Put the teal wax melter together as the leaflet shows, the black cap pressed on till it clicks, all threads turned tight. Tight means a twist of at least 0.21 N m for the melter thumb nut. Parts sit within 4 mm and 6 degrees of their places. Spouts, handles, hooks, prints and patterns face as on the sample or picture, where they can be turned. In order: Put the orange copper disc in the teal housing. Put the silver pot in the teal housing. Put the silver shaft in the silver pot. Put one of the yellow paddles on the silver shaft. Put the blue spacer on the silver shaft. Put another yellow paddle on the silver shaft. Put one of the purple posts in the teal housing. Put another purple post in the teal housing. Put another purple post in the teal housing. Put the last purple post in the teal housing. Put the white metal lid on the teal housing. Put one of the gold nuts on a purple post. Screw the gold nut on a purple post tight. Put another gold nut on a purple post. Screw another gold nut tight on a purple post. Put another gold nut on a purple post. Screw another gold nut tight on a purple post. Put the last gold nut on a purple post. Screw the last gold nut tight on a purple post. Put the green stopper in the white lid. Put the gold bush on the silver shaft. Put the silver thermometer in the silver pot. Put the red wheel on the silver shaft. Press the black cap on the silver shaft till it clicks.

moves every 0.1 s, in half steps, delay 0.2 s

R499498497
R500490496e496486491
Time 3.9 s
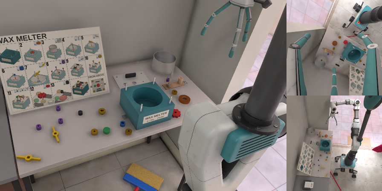C539 R593602462500600500410500456175t500404700i583548700m417548700e663527406

R499476494e485454474
R499456494502500501500e474422462
R499446494e468406461
R498450496e466410467
R498468499e467430477
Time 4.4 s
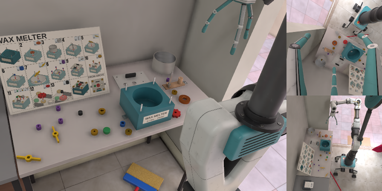C539 R593597462500600500410500456175t500404700i583548700m417548700e660520402

Re475458487
hold
R498498499500500500500
R499496497
hold
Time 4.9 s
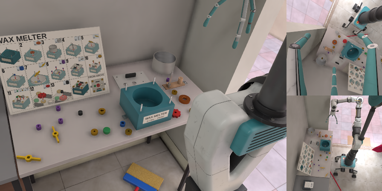C539 R593593462500600500410500456175t500404700i583548700m417548700e654506397

hold
B499501504
B497502516
B495504532
B492506547
B490507559
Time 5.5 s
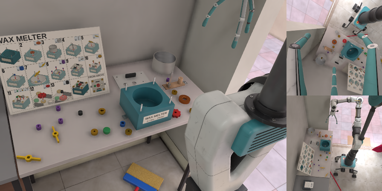C539 R591592462499600500411499455175t500404700i583548700m417548700e653506398

B489508567
B488508569
B489507565
B490506557
B492505546
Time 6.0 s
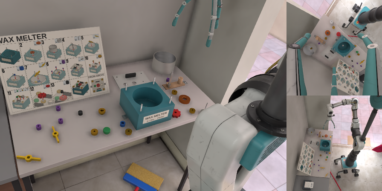C539 R560592458500600500423500436175t500404700i583548700m417548700e635506409

B495503531
B498501514
hold
hold
hold
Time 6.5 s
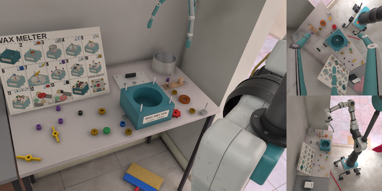C539 R541592451500600500433500425175t500404700i583548700m417548700e623506414

hold
hold
hold
R503496498
R508494501501502502500
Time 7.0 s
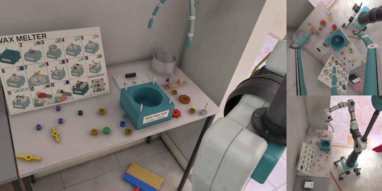C539 R542592452500600500433500426175t500404700i583548700m417548700e623506414

R516492505
R526490508501504502500
R533490511502506503500
R541488515502506503500
R547488518501508504500
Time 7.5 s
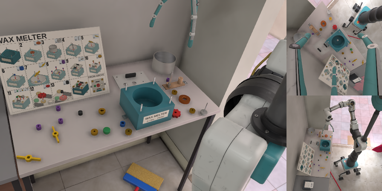C539 R543592452499600500433499426175t500404700i583548700m417548700e625507414

R556488519502508506500
R561488520502510506500
R568490520502510506500
R573494519500510507500
R576500519500510507500
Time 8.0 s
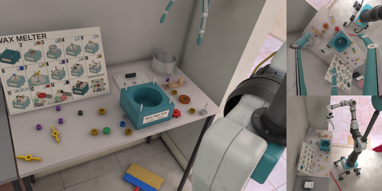C539 R554590457495600501428497430175t500404700i583548700m417548700e635511411

R579504517499510508500
R579510514497510510500
R577516511497508510500e575564491
R575524508495508511500e573574494
R571532506494506509500e570580498
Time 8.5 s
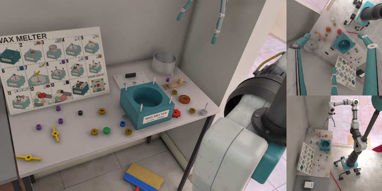C539 R569590462489599501424492436175t500404700i583548700m417548700e650519408

R564540503493504510500e564586500
R557546501493500510500e560590504
R548552498493498510500e553594509
R536554496491496509500e547598513
R525558494491494509500e537600520
